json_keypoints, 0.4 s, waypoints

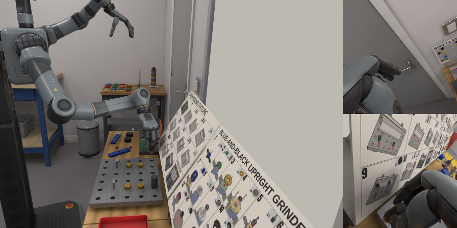R 524 -446 929, -1 -3 -100, 4 -100 3, 16, tips 17 31 123, 25 64 125, 6 64 124, -14 42 57. L 512 33 1384, 0 0 -100, -100 0 0, 96, tips 17 13 122, 29 -106 123, 6 -107 125, -18 -107 121. Base. Camera 159 -1385 1412, 41 85 -32, 91 -42 4
{"right": {"points": [524.5, -442.2, 1048.5, 523.0, -427.6, 928.0, 524.5, -464.0, 929.1], "thumb": [16.9, 31.1, 122.7], "index": [25.0, 63.9, 124.6], "middle": [5.6, 64.2, 124.4], "ring": [-13.5, 42.3, 56.5]}, "left": {"points": [512.1, 32.7, 1504.0, 454.0, 32.6, 1384.1, 570.0, 32.5, 1384.0], "thumb": [16.9, 12.7, 121.9], "index": [29.1, -106.0, 123.5], "middle": [5.6, -106.9, 124.6], "ring": [-18.0, -107.0, 121.0]}, "base": [0.0, 0.0, 0.000]}

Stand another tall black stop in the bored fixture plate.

{"right": {"points": [500.6, -513.9, 1040.3, 500.1, -508.5, 919.9, 499.2, -530.1, 920.9], "thumb": [18.8, 45.9, 118.2], "index": [24.3, 55.4, 121.8], "middle": [5.6, 56.8, 121.6], "ring": [-13.3, 41.5, 56.9]}, "left": {"points": [511.5, 32.8, 1504.1, 453.8, 32.9, 1384.0, 569.8, 32.8, 1384.2]}, "base": [0.1, 0.0, 0.000]}
